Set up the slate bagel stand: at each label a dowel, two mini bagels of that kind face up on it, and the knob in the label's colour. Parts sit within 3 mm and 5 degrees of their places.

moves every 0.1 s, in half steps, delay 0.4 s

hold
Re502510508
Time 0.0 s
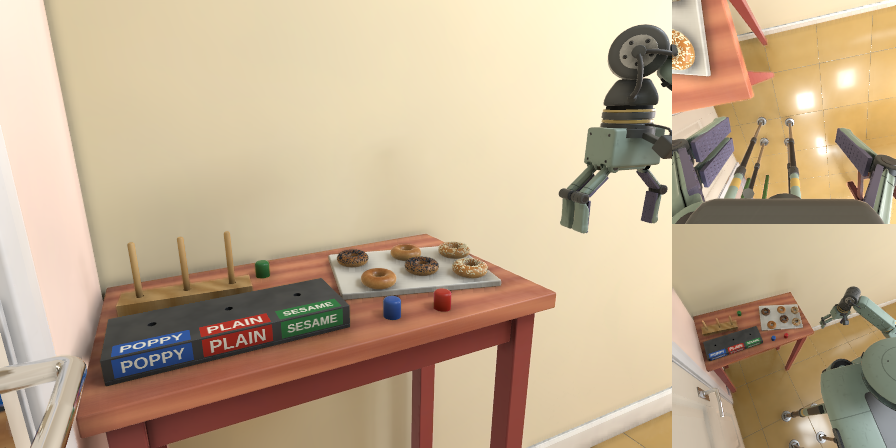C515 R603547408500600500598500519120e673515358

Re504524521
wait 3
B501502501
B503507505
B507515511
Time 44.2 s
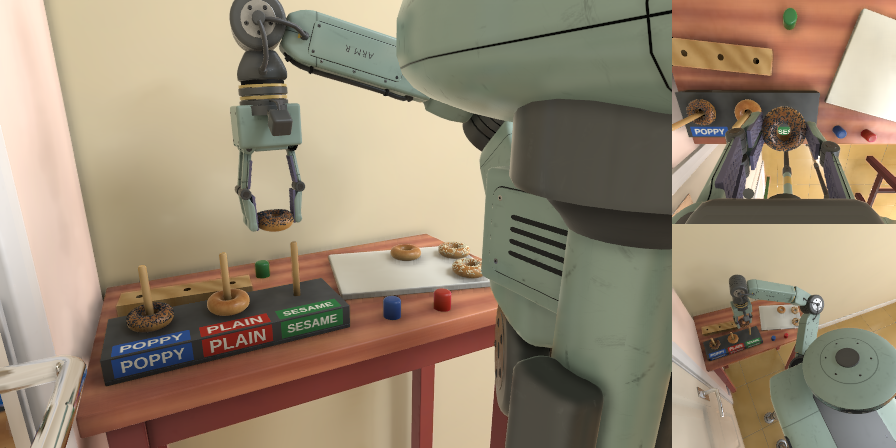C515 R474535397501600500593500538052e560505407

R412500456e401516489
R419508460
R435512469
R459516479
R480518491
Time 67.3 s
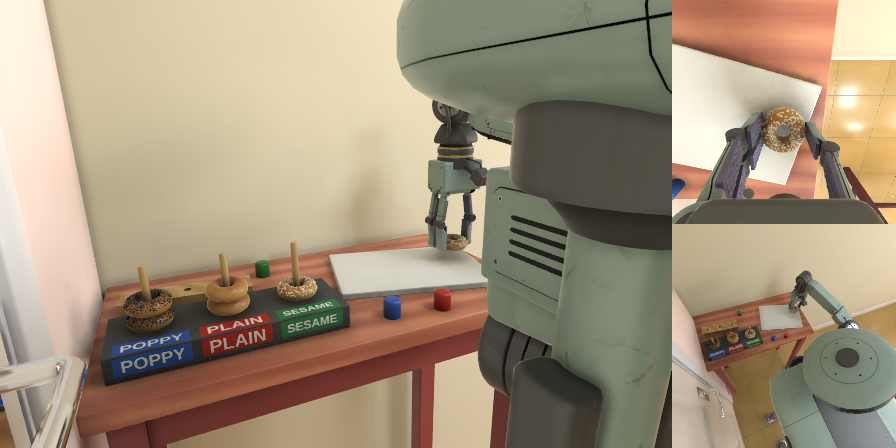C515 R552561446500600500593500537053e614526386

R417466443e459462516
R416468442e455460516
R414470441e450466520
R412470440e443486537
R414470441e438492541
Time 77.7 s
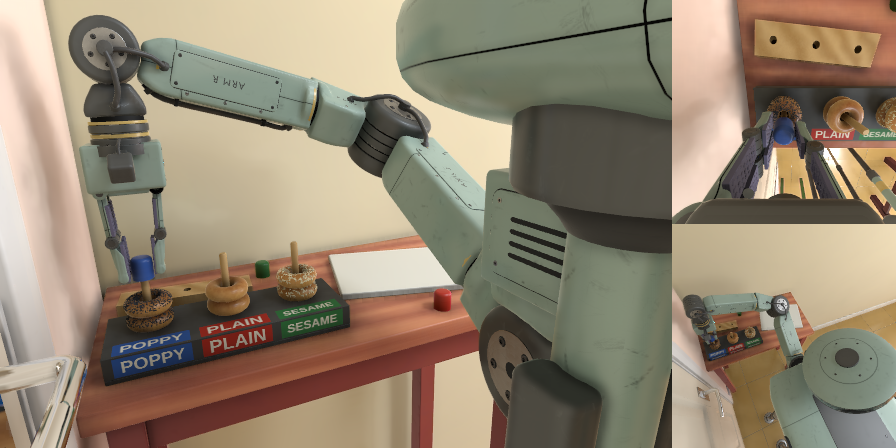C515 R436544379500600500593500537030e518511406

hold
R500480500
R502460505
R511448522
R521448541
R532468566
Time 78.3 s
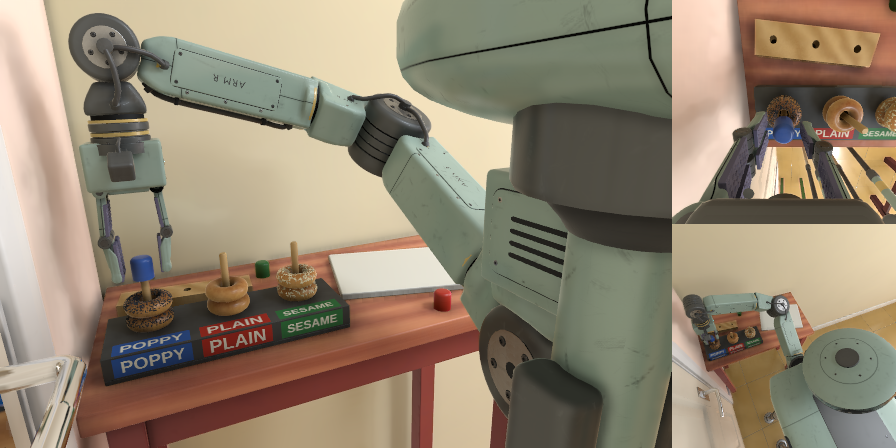C515 R437543378500600500593500537042e518511406

R540496584
R544518591
R545530589
R543536583
R541540582
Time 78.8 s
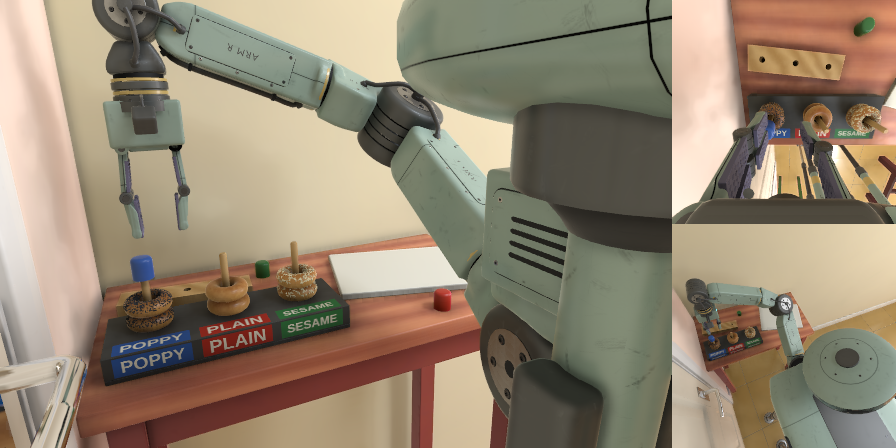C515 R442532389500600499593501537042e522508405

R539542583
R540542584
R540544584
R535546577
R528546568
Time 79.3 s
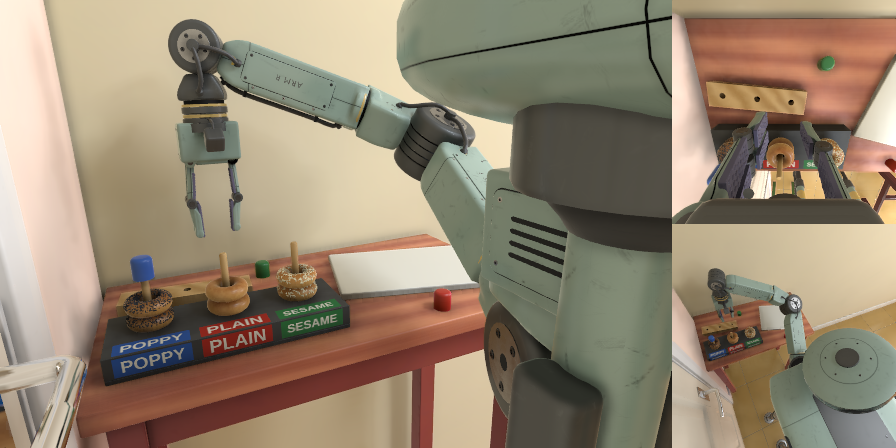C515 R454541413500600499593501538042e536515413

R522544556
R509538537e511510504
R499530518e508492498
R496520507e505488496
R498510503e505488496
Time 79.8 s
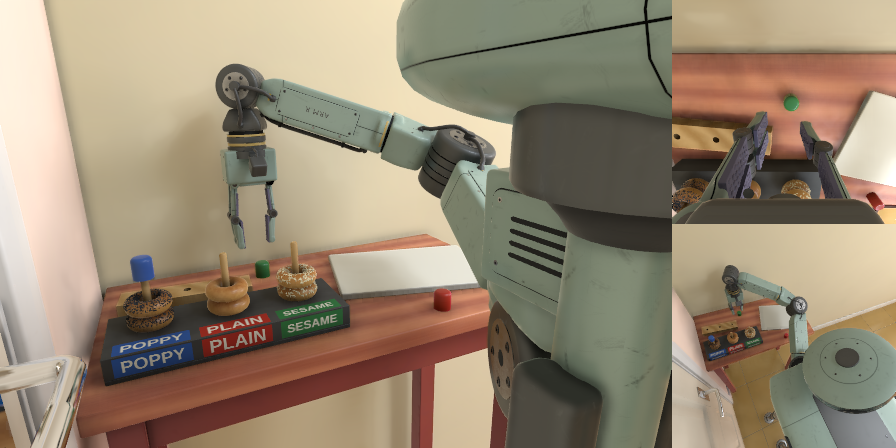C515 R463554434500600499593501537042e546524417

R499504502
R500500500
hold
hold
R500524500
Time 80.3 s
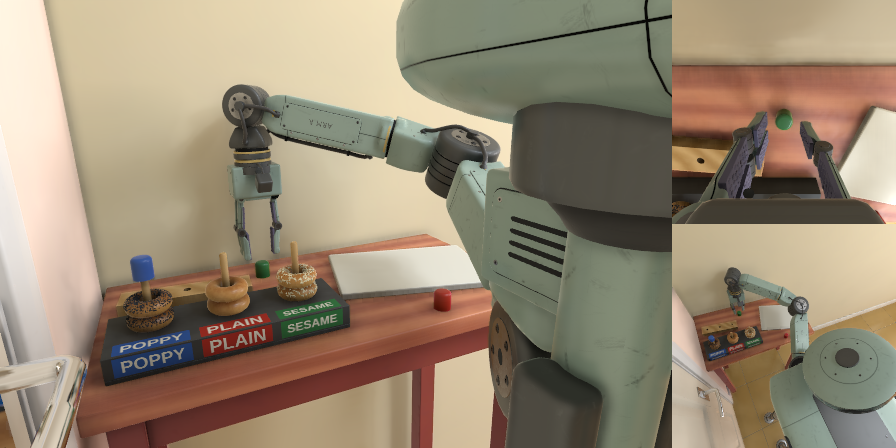C515 R463560438500600500593500537042e548523417

R501544498500500500470
R500544500
R500532500
R500516500
hold
hold
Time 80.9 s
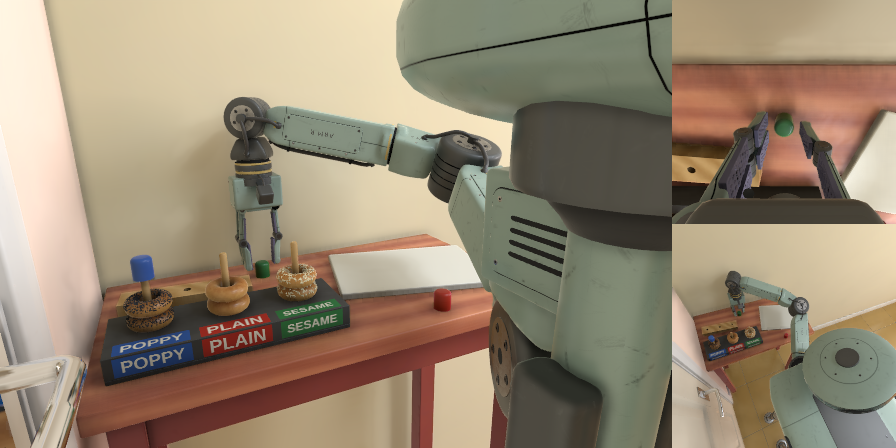C515 R463566438500600499593500538038e549525418

R501484498
R504462493
R513444473
R522438453
R530436437
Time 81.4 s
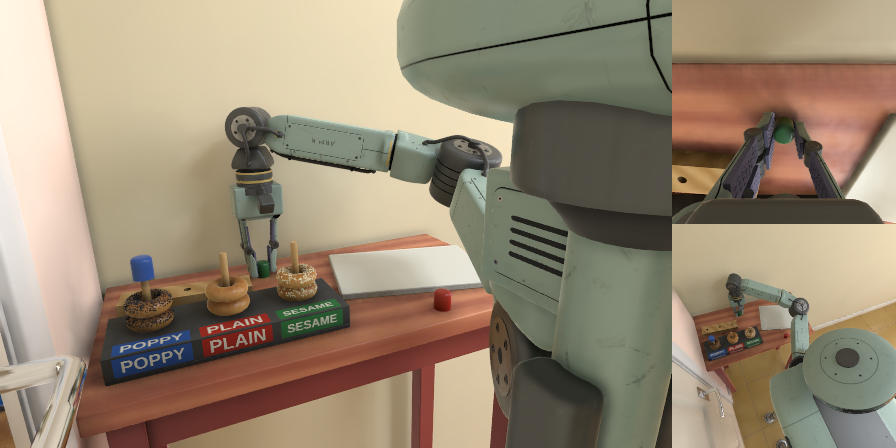C515 R463568438500600500593500537024e549527419

R535436428
R538438423
R538440423
R539442421
R537446420
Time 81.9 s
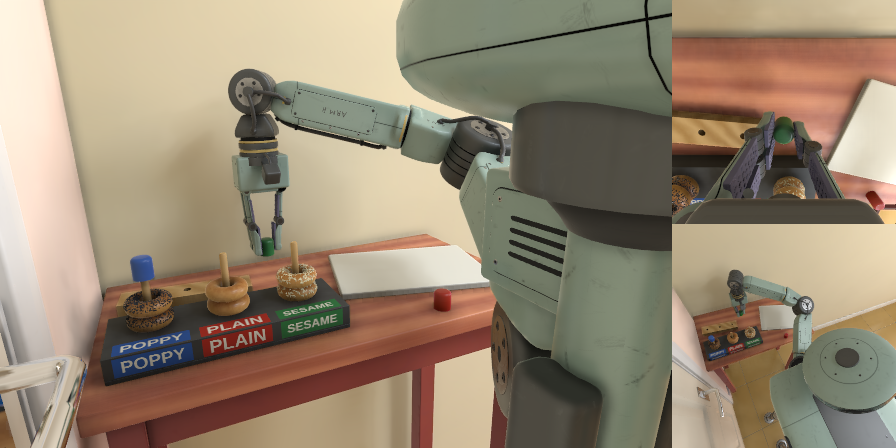C515 R469553426499600500593500537023e554520416

R534456430
R529466439e522474480
R522486457
R512500475
R505504491
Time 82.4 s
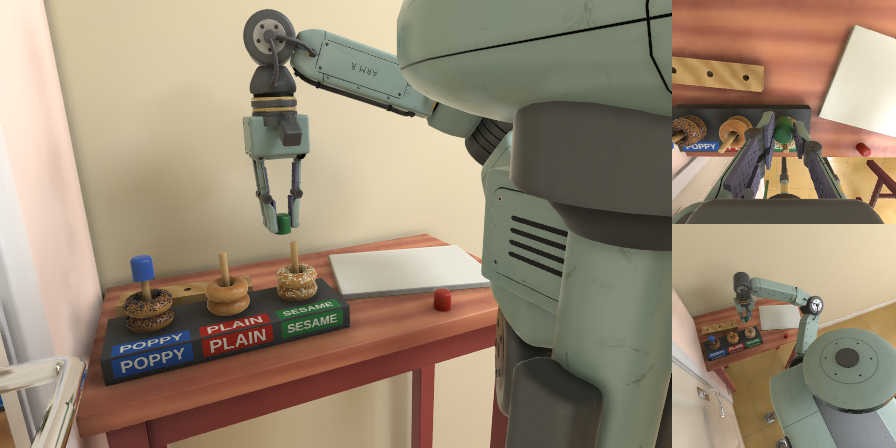C515 R478539407499600500593500537023e562511411

R501502498
hold
hold
R500512500
R500522500
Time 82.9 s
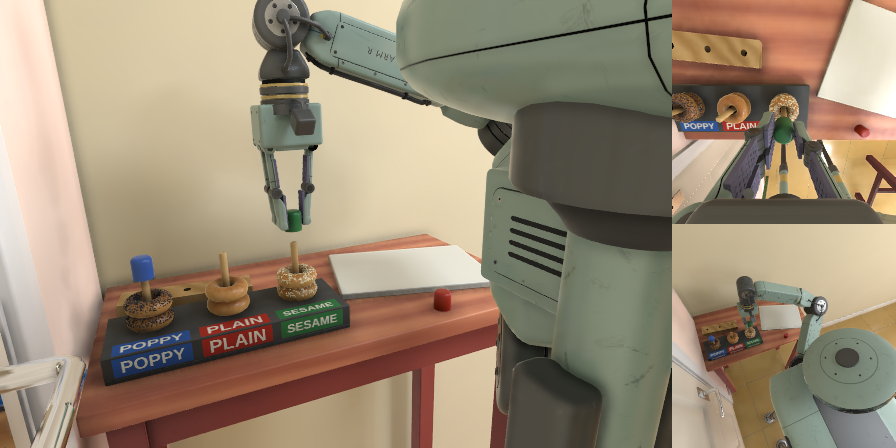C515 R483535397500600500593500537023e566508408

R500524500
R500522500
R501522498
R501522498
R500526500
R499530502
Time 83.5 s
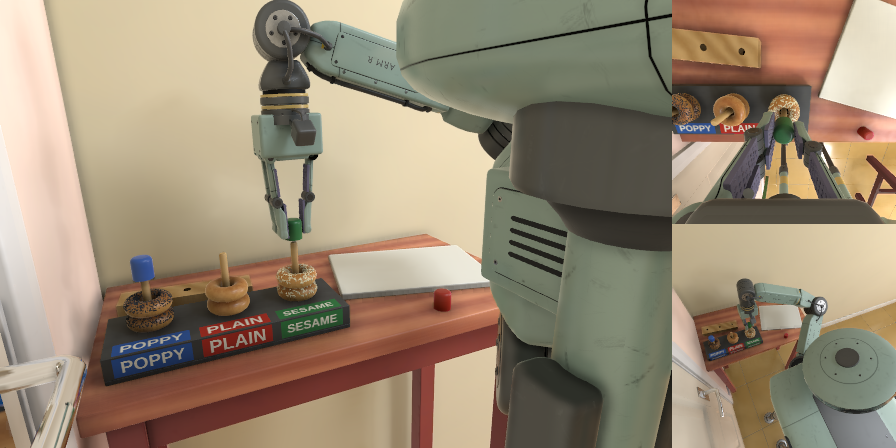C515 R483539397500600500593500537023e567510409

R499522502
hold
hold
R500508500501500498518
R500502500
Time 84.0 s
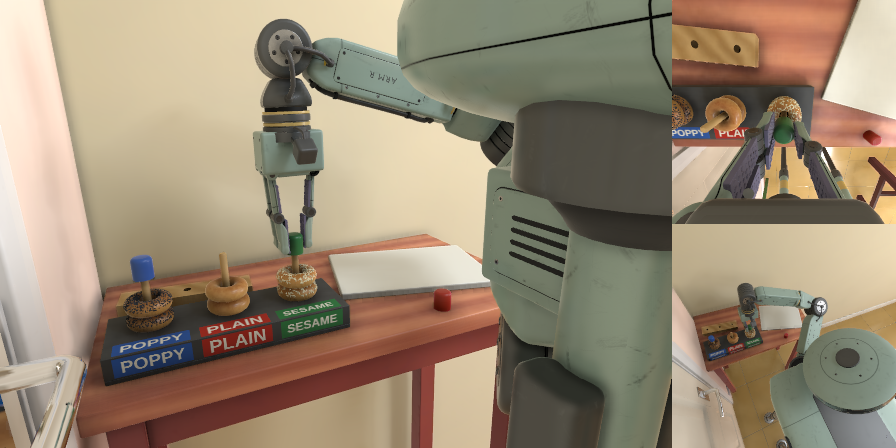C515 R483544397500600500593500537023e568512410

R500496500
hold
hold
hold
hold
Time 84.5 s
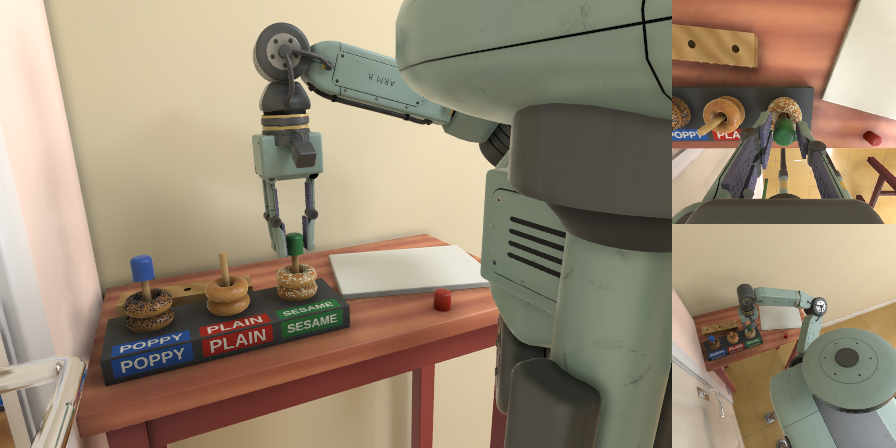C515 R483544397500600500593500537034e568512410

hold
R500480500
R504458500
R522444498
R544446499
R572478499e562506484
R591518498e586532486
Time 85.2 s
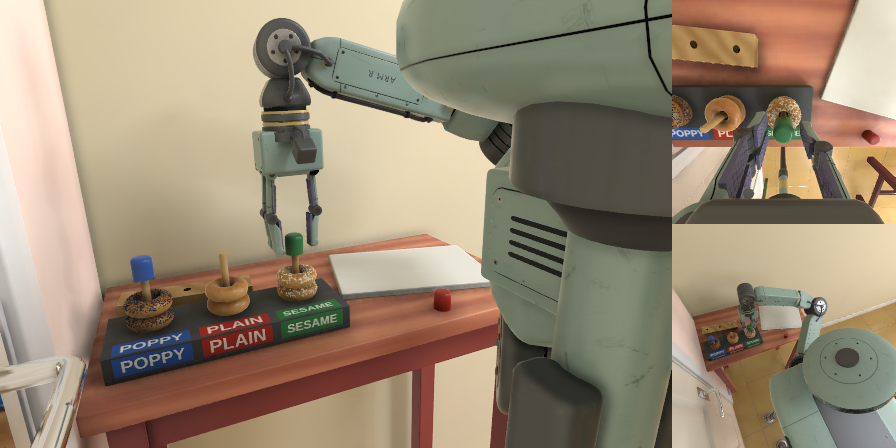C515 R483542397500600500593500537041e567511409

R599538498e598544481
R603544500e609532460
R603544500e617520437
R602542497e610520426
R602544497e608516409
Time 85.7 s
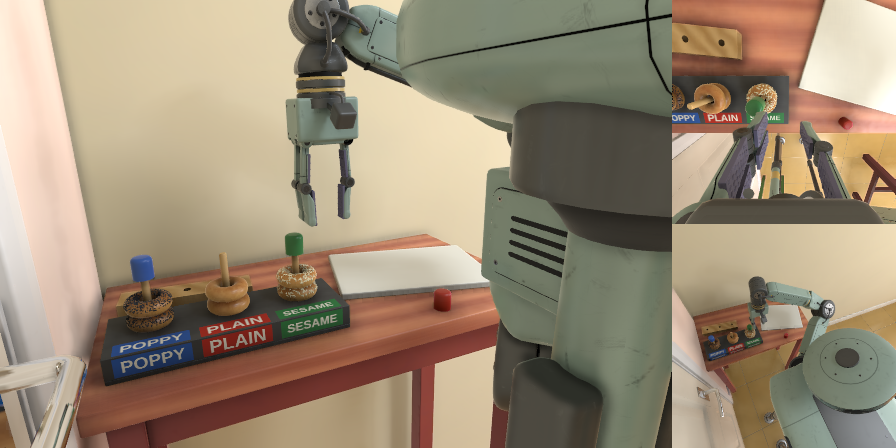C515 R498534397500600501593500537041e579512406

R597544499e598510397
R576546503e573514414
R557550509e552512431
R528544511e525506463
R506536510e509508491
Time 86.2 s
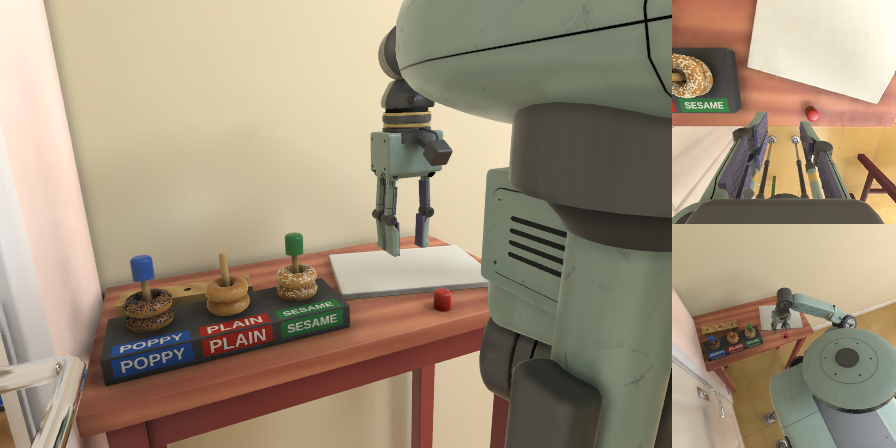C515 R526546396500600501593500537041e609519388

R496522507e502508505
R497512505500500500500e500504504
hold
hold
hold
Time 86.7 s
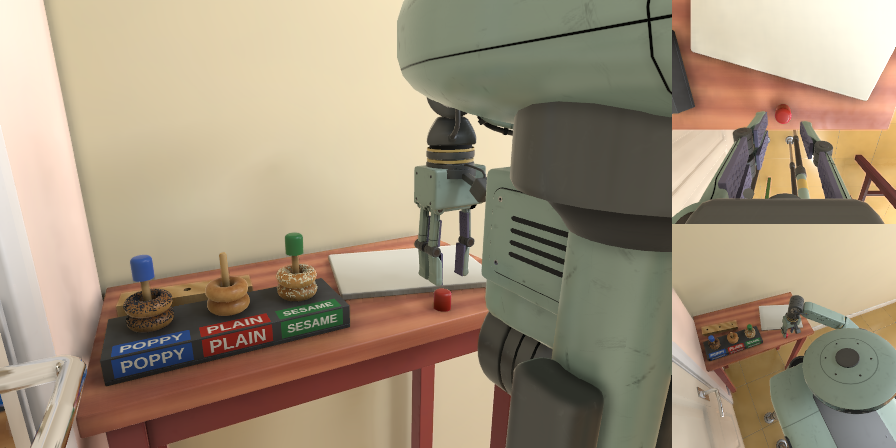C515 R538558398500600500593500537041e621522374

R499524502
R497544501500500500470
R497544501
R500530500
R500516500
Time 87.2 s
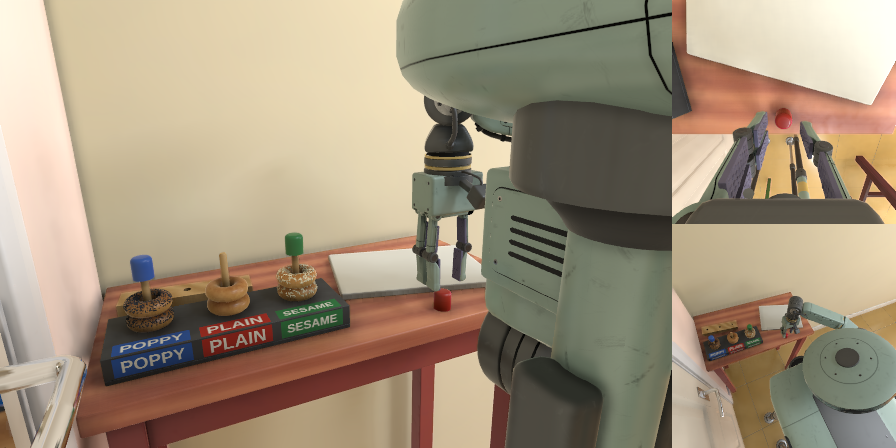C515 R538560399500600500593500537041e621523374

hold
hold
hold
hold
R500482500
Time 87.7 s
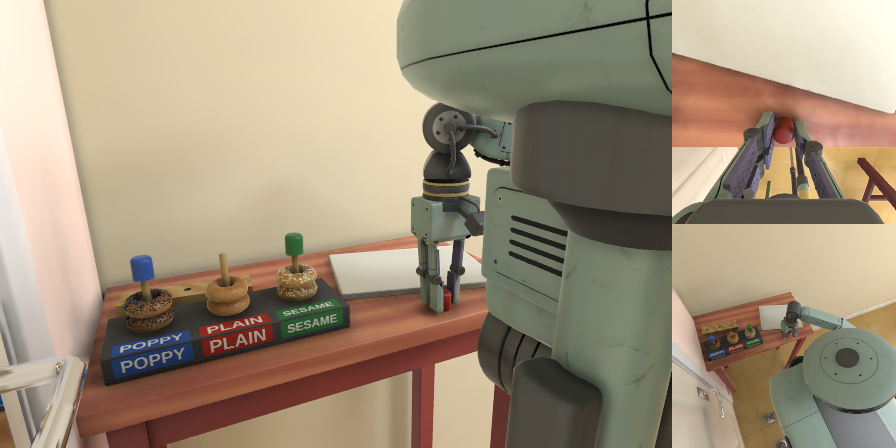C515 R537569399500600500593500537024e622527375

R495460497e493474496
R476444489e478456506
R455440482e463446521
R434446475e449438531
R420452467e435450551
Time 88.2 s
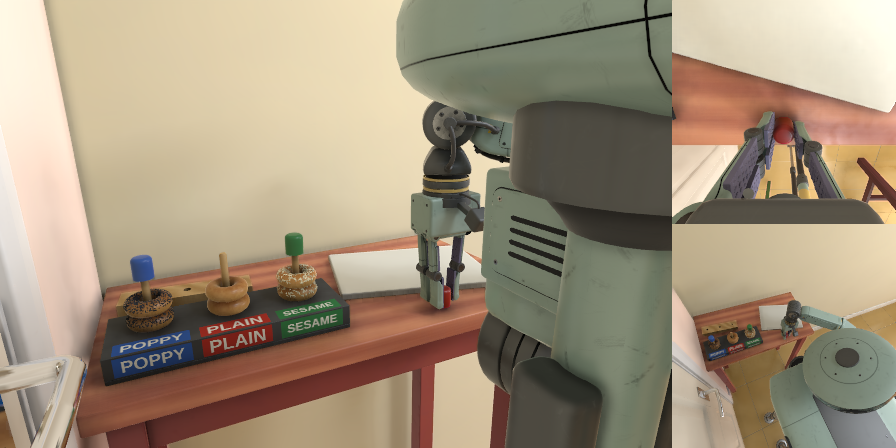C515 R537566399500600500593500537023e622527375

R412460465e424462563
R411466467e417472566
R406468471e402488578
R404468474e394494576
R402468482e387496568
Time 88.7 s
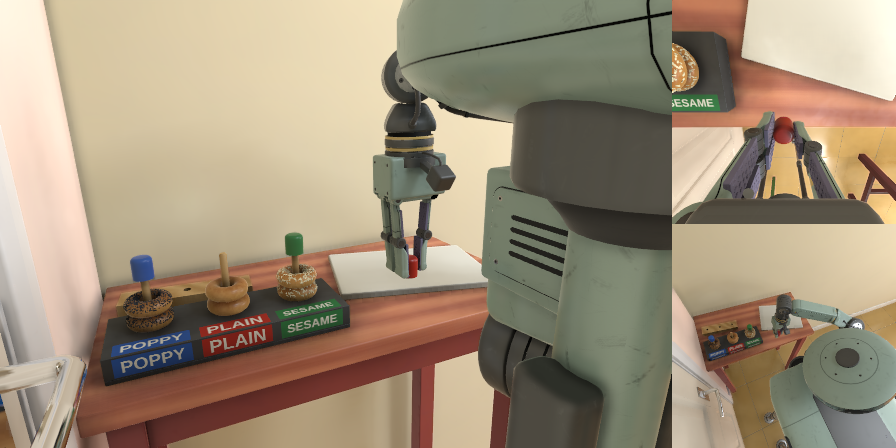C515 R521551392501600500593499537023e610512382

R403468490e387498556
R400468495e384496543
R401470502e391486524
R400470506e390496521
R404472508e396498513
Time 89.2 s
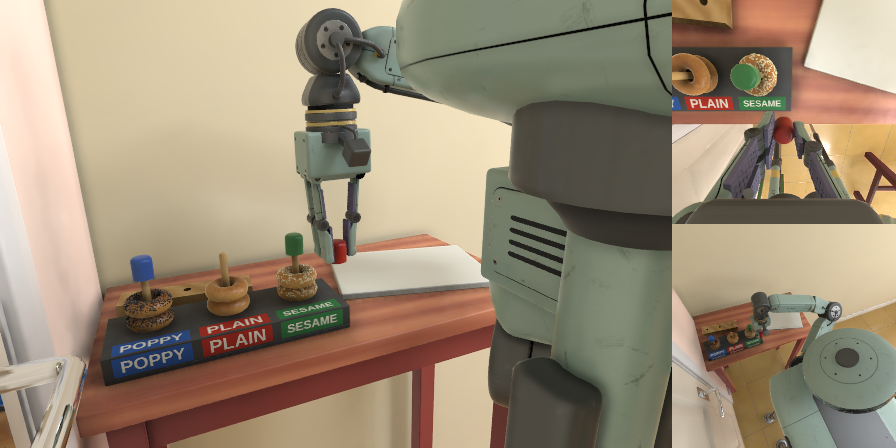C515 R496542386501600500593499537023e583508401

R412482511e415492501
R428492510e437490495
R453504506
R476512505
R491510504
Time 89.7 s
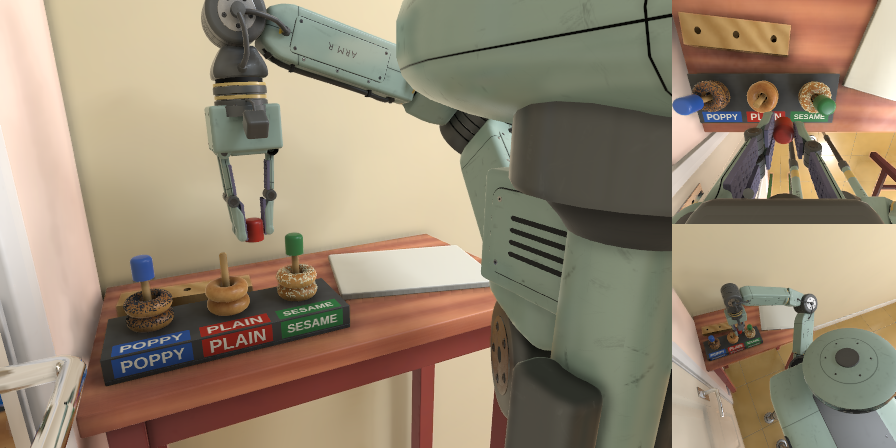C515 R469534387501600499593499537023e552506409

hold
hold
hold
hold
R500510500
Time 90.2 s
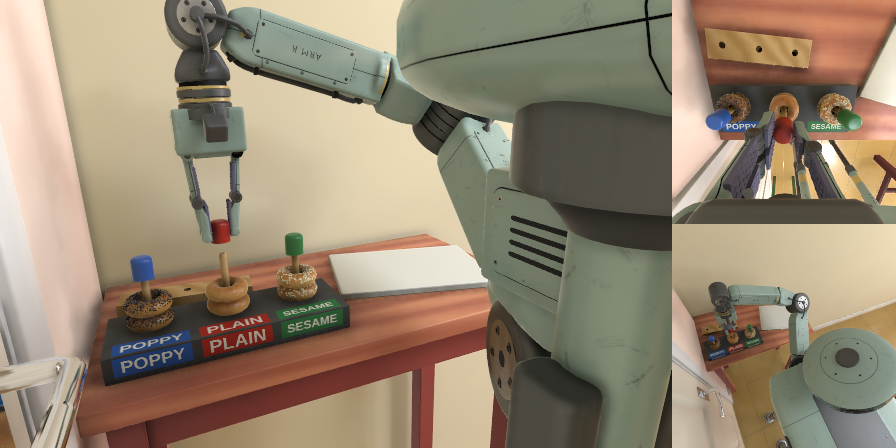C515 R460535388500600500593500537023e542505408

R500520500
R502524501
R502522501
R500522500
R501524498
R500526500
R499528502
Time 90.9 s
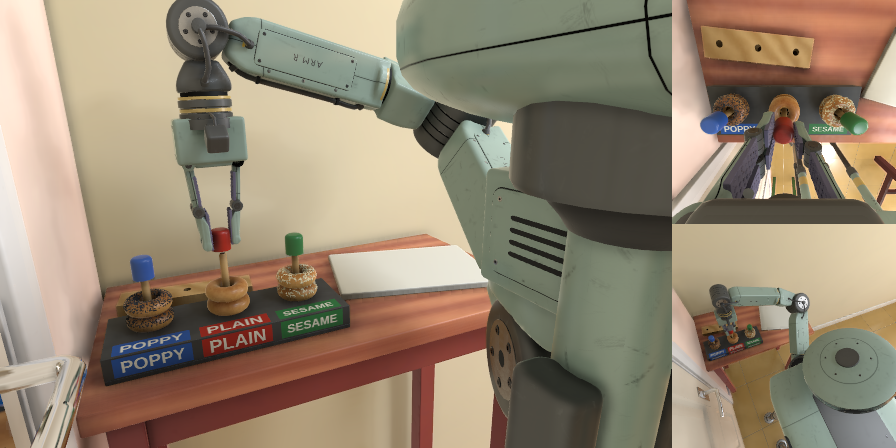C515 R460539388500600500593500537023e543507409

R499522502
hold
hold
R500508500500500500518
R500502500
